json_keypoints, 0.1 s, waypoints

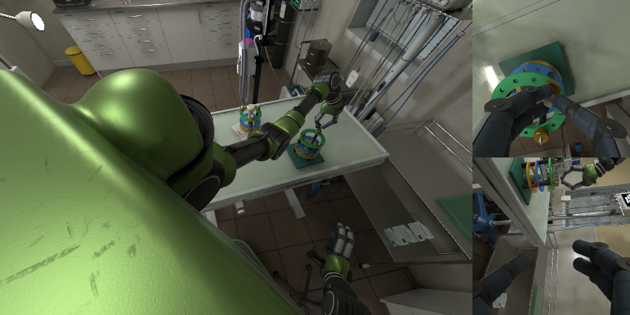R 408 -72 197, 90 40 -17, 16 7 99, 49, tips 0 -34 145, 12 33 146, -12 33 146. L 774 262 194, -2 -3 -100, 68 -73 1, 2, tips 0 11 145, 12 -6 146, -12 -9 146. Base. Head 52 57. Camera 77 56 812, 34 43 -84, 79 -62 0
{"right": {"points": [300.2, -120.6, 217.7, 402.6, -74.3, 163.2, 413.5, -69.7, 231.5], "thumb": [0.0, -33.6, 145.2], "index": [11.5, 32.8, 146.4], "middle": [-11.5, 32.8, 146.4]}, "left": {"points": [777.0, 265.9, 314.3, 782.0, 253.7, 194.5, 766.9, 270.0, 194.3], "thumb": [0.0, 11.4, 145.1], "index": [11.5, -6.4, 146.3], "middle": [-11.5, -9.4, 146.4]}, "base": [0.0, 0.0, 0.000], "head": [0.907, 0.987]}

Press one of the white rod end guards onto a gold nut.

{"right": {"points": [299.3, -118.7, 218.7, 402.0, -74.1, 163.4, 413.3, -69.3, 231.6], "thumb": [0.0, -33.8, 145.2], "index": [11.5, 32.2, 146.6], "middle": [-11.5, 32.2, 146.6]}, "left": {"points": [776.5, 265.7, 303.3, 781.0, 254.6, 183.4, 767.5, 269.3, 183.2], "thumb": [0.0, 8.3, 144.3], "index": [11.5, -4.4, 145.3], "middle": [-11.5, -6.7, 145.6]}, "base": [0.0, -0.1, 0.000], "head": [0.889, 0.990]}
